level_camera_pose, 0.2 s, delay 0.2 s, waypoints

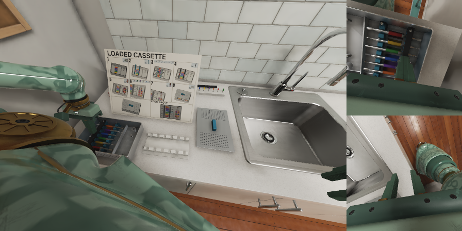R 357 296 45, 0 100 0, -41 0 -91, 30. L -335 407 262, -4 97 -23, -99 0 17, 0. Base. Head 34 50. Camera 465, 0 77 64, 100 0 0
R589574261500600500459500409030 L416602315496597477401500517000 B500500500 E500500

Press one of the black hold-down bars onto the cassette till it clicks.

R590574261500600500460500408030 L416606315496597477401500517000
